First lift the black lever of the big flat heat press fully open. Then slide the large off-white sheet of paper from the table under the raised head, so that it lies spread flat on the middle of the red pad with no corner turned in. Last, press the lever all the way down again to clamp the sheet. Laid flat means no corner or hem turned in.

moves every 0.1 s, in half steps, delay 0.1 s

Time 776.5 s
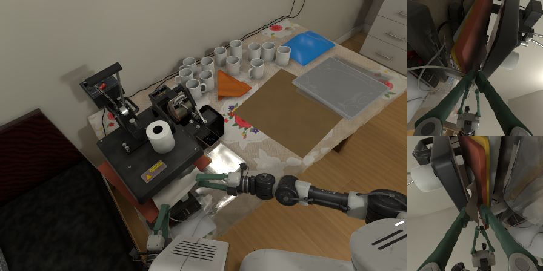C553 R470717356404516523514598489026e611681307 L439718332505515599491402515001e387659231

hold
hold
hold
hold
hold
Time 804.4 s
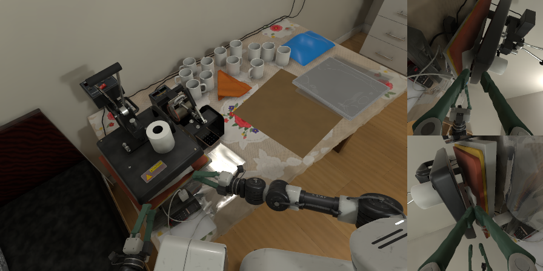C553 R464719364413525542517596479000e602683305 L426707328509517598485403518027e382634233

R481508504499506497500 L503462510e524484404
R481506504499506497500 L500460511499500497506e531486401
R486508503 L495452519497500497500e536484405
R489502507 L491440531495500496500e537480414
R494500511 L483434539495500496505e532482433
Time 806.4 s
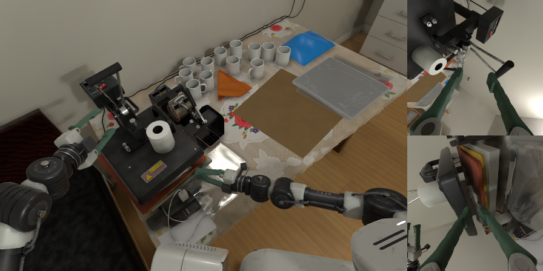C553 R471717364409519537514598484023e612680307 L404630374510538592466414539058e380633241

R548498492505488508500 L483414551491496495504e495474625
R527500497504492506500 L483426556493496495500
L487448562493498495500
L496486567
L501514565497498501500
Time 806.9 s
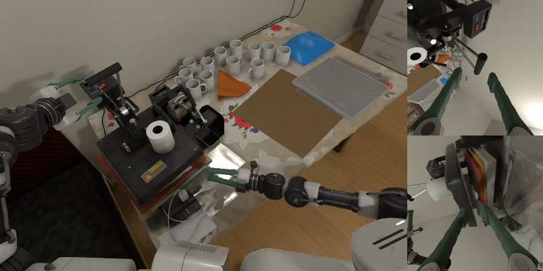C553 R479716363406513531510599488030e618681307 L401611388511543589461419544062e381625269

L501518541
hold
L500502500
hold
L500504506500500500491
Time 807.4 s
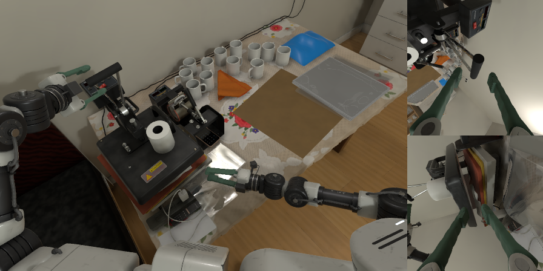C553 R479716363406513532510599488030e618681307 L401614395510544589461419545062e382625272

R502500501 L502516533
L507530560500500500483
L509536572
L507532565
L505518538
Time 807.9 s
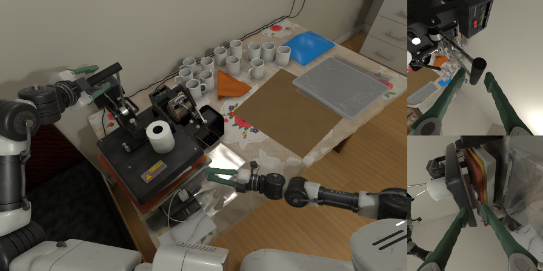C553 R479716363406513532510599488030e618681307 L403620408511545589461420545045e384623279

L500506511
hold
L501498498502500501472
hold
hold
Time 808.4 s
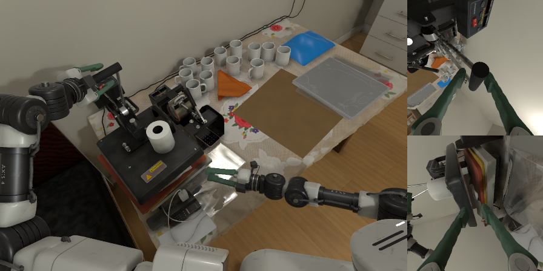C553 R480716363406513532510599488030e618681307 L403621411510544589461419544045e384624279

hold
hold
hold
hold
hold
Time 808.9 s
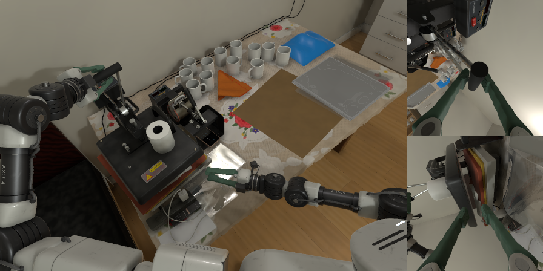C553 R480716363406513532510599488030e618681307 L403621411510544589461419544027e384624279

hold
hold
L505506491498500499500
L531514465496500499500
L556526436495500496500
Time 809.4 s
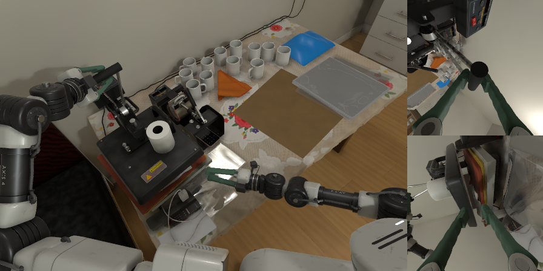C553 R479716363406513531510599488030e618681307 L405621409510543590461419543027e383624277

L568542421491502495500
L567554425489502494500
L560566431489502494500
L556578438489502494500
L552588443488504493500
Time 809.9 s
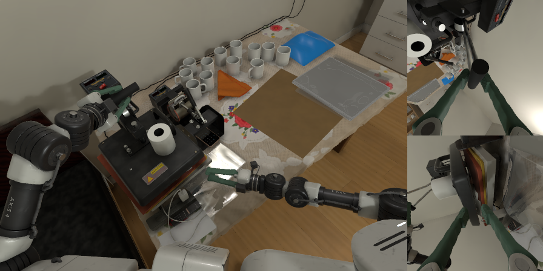C553 R480716362406513531510599488030e618681307 L421632390511545588458421545027e380628264

L544584452489502494500
L526556471
L511526489
hold
hold
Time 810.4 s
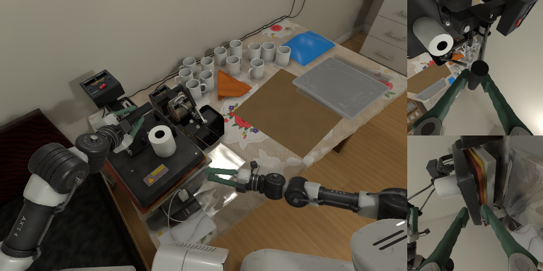C553 R480716363406513532510599488030e618681307 L427642383512548587456424548026e380630258

hold
R507524509
R516542515
R513532511
R503510503
hold
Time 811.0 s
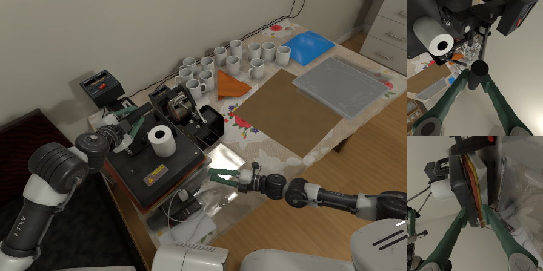C553 R482722365406513531510599488030e618683306 L427642383512548587456424548026e380630258

hold
L507524492
L515542484494502498500
L518554481
L515556482493500495500
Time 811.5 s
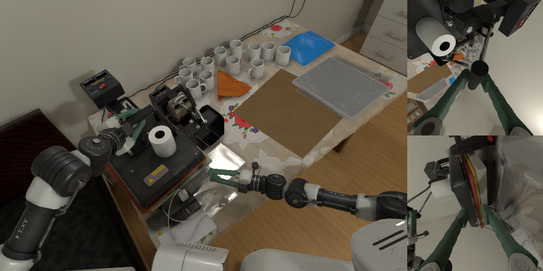C553 R482722364406513532510599488030e618683306 L429647381513548587457424549027e380632255

L514552486
L511540489495500496500
L510522491
L511524487
L511526487
